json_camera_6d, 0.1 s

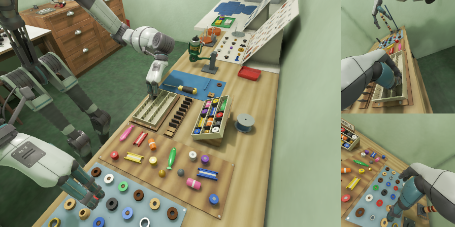R -234 169 415, 3 69 73, 89 31 -33, 119, tips 21 -14 152, 30 130 154, 6 130 155. L -82 -91 856, -2 78 63, 19 -61 77, 0, tips 21 -51 152, 28 -66 155, 9 -56 79. Base. Camera 582, -3 -69 -73
{"right": {"position": [-0.234, 0.169, 0.415], "rotation": [0.454, -0.659, 0.600, 0.891, 0.311, -0.332], "gripper": 0.119, "thumb": [0.021, -0.014, 0.152], "index": [0.030, 0.130, 0.154], "middle": [0.006, 0.130, 0.155]}, "left": {"position": [-0.082, -0.091, 0.856], "rotation": [-0.981, -0.137, 0.138, 0.193, -0.613, 0.766], "gripper": 0.000, "thumb": [0.021, -0.051, 0.152], "index": [0.028, -0.066, 0.155], "middle": [0.009, -0.056, 0.079]}, "base": [0.000, 0.000, 0.000]}

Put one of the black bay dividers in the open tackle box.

{"right": {"position": [-0.233, 0.169, 0.415], "rotation": [0.454, -0.659, 0.600, 0.891, 0.312, -0.331], "gripper": 0.119, "thumb": [0.021, -0.014, 0.152], "index": [0.030, 0.130, 0.154], "middle": [0.006, 0.130, 0.155]}, "left": {"position": [-0.082, -0.082, 0.865], "rotation": [-0.980, -0.142, 0.139, 0.197, -0.615, 0.763], "gripper": 0.000, "thumb": [0.024, -0.073, 0.143], "index": [0.030, -0.043, 0.144], "middle": [0.009, -0.056, 0.079]}, "base": [0.000, 0.000, 0.000]}
